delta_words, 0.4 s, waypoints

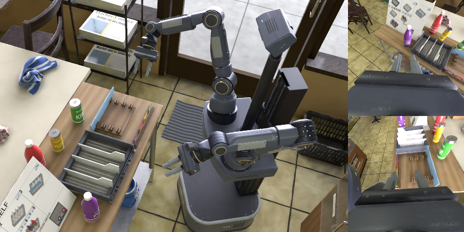R -56 1344 1312, -22 56 -80, -96 2 29, 50. L 75 1246 712, -79 58 -20, -24 0 97, 24. Base. Camera 2383, 6 79 61, 100 -8 0

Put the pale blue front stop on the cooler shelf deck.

R left 142 down 78 near 40 tipaway 9 cw 1 tipright 2 close 25 L right 0 B500500500
